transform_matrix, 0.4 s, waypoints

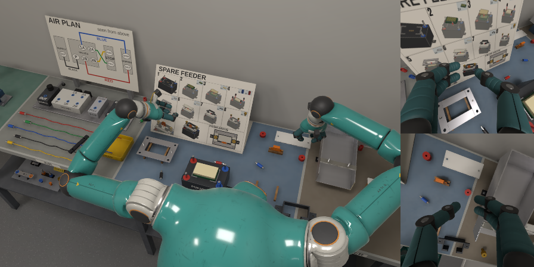R 503 -160 1026, 26 3 -97, 37 -93 7, 25, tips 0 -21 145, 12 21 147, -12 20 146. L 440 359 1067, 68 -35 -64, -45 -89 0, 26, tips 0 22 145, 12 -21 147, -12 -21 147. Base. Camera -392 -76 2054, 60 23 -77, 32 -95 -3
right matrix: 0.894 0.366 0.258 0.503 0.372 -0.928 0.029 -0.160 0.250 0.070 -0.966 1.026; gripper: 0.025; thumb: 0.000 -0.021 0.145; index: 0.012 0.021 0.147; middle: -0.012 0.020 0.146
left matrix: 0.573 -0.453 0.683 0.440 -0.294 -0.891 -0.345 0.359 0.765 -0.003 -0.644 1.067; gripper: 0.026; thumb: 0.000 0.022 0.145; index: 0.012 -0.021 0.147; middle: -0.012 -0.021 0.147
base: 0.000 0.000 0.000

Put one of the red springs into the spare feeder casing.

right matrix: 0.712 0.616 0.337 0.568 0.607 -0.781 0.143 -0.291 0.351 0.103 -0.931 1.021; middle: -0.012 0.020 0.147
left matrix: 0.626 -0.253 0.738 0.392 -0.168 -0.968 -0.189 0.391 0.762 -0.006 -0.648 1.024; index: 0.012 -0.021 0.146; middle: -0.012 -0.021 0.146
